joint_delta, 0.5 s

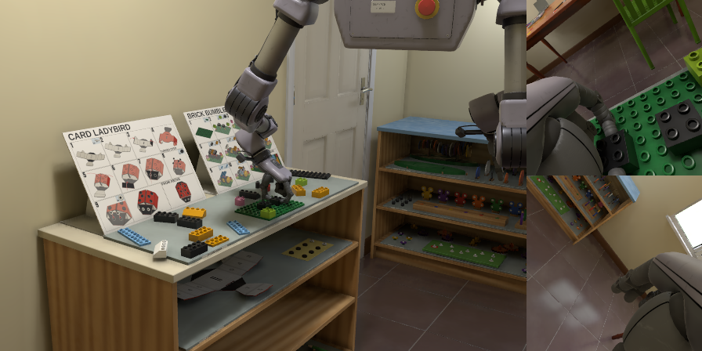R joints -19 6 125 158 68 -166, 377 -258 971, 3 -32 -95, 96 -24 11, 96, tips 15 -12 123, 26 105 124, 5 106 125, -16 106 122, -40 102 103. L joints -4 30 76 68 -85 -108, 297 388 819, -1 -1 -100, 7 100 -1, 15, tips 15 -25 108, 23 -66 109, 5 -45 63, -12 -42 56, -28 -40 51. Torso joints 635. Base. Camera -1349 -169 1361, 91 33 -25, 35 -94 1

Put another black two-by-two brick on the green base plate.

R499502502501502501500t500500500 L499496493496506494485t501490496i499511495m500500500r500500500l500501501 T499 B500500500
